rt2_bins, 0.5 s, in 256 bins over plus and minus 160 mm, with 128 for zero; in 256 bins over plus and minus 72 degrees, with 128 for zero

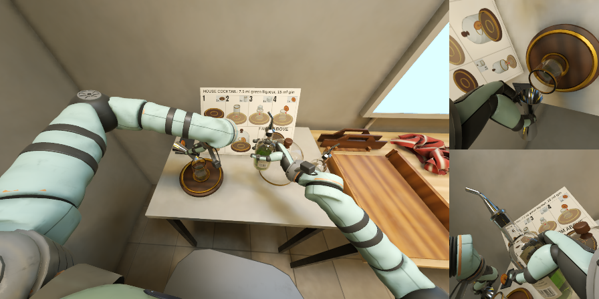R 445 -2 214, 5 99 -12, 100 -5 1, 34, tips 11 15 105, 16 71 107, 3 52 106. L 445 231 149, -23 85 -47, -82 9 56, 7, tips 14 -26 104, 13 -52 105, 6 -38 53. Base. Head 13 43. Camera 121 18 563, 65 16 -75, 22 -98 -2

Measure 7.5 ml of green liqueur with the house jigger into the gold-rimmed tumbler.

0 127 161 87 128 128 124 195 128 128 128 128 128 128 128 128 128 129 133 126 90 137 126 255 128 128 128 128 128 128 128 128 128 128 128 128 128 128
